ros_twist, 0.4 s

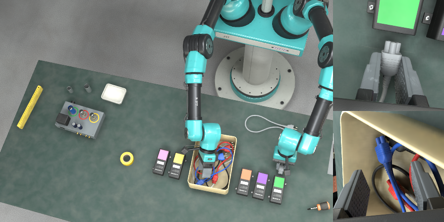R 918 -48 68, 73 6 -68, -59 -45 -67, 56. L 787 270 37, 34 3 -94, 7 -100 -1, 22. Camera 1394 164 2053, -33 -22 -92, -32 94 -11

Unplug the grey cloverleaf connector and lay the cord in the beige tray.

right_twist: {linear: {x: -0.126, y: -0.045, z: 0.173}, angular: {x: 0.01, y: 0.06, z: -0.06}}
right_gripper: {position: 0.094}
left_twist: {linear: {x: -0.035, y: -0.008, z: 0.235}, angular: {x: 0.00, y: -0.10, z: -0.05}}
left_gripper: {position: 0.000}
